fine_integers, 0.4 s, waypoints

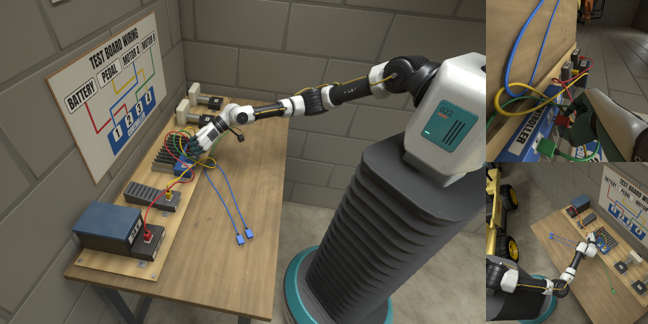R 538 -573 87, 63 -51 -58, 63 77 1, 7, tips 16 31 124, 16 62 125, 7 45 64, -10 42 58, -22 42 52. Base. Camera 791 203 782, -40 -61 -68, -87 50 6
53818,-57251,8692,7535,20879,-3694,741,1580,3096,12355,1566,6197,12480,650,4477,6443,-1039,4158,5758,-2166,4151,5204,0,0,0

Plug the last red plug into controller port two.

53929,-57147,8275,7576,20941,-3711,0,1635,3662,12201,1638,5657,12325,646,4485,6444,-1058,4177,5739,-2093,4079,5274,28,37,1
